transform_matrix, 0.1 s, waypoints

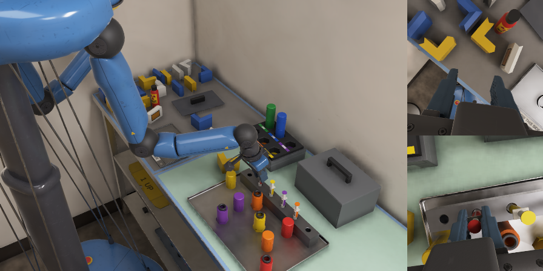R 306 -606 93, 29 -17 -94, -51 -86 0, 20. L 483 95 206, 34 0 -94, 0 -100 0, 50. Base. Camera -708 -937 1104, 69 38 -62, 46 -89 -3
right matrix: 0.812 -0.505 0.293 0.306 -0.475 -0.863 -0.173 -0.606 0.340 0.001 -0.940 0.093; gripper: 0.020
left matrix: 0.940 0.000 0.342 0.483 -0.001 -1.000 0.002 0.095 0.342 -0.002 -0.940 0.206; gripper: 0.050
base: 0.000 0.000 0.000

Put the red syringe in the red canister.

right matrix: 0.811 -0.506 0.294 0.306 -0.475 -0.863 -0.175 -0.606 0.342 0.002 -0.940 0.118; gripper: 0.015
left matrix: 0.942 0.000 0.336 0.483 0.000 -1.000 -0.001 0.095 0.336 0.001 -0.942 0.207
